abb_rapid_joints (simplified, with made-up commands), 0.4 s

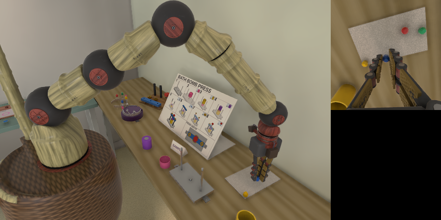R joints 44 59 -11 88 0 42 75, 543 -498 65, 1 -1 -100, 87 -49 1, 16. Torso joints 257. Base. Camera -83 -667 687, 59 64 -50, 72 -69 -3
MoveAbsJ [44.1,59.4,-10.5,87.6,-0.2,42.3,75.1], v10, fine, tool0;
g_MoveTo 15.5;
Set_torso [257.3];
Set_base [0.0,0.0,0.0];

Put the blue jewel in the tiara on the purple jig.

MoveAbsJ [41.1,49.6,-10.3,94.5,0.1,45.5,65.6], v300, fine, tool0;
g_MoveTo 0.1;
Set_base [-0.1,-0.1,0.0];
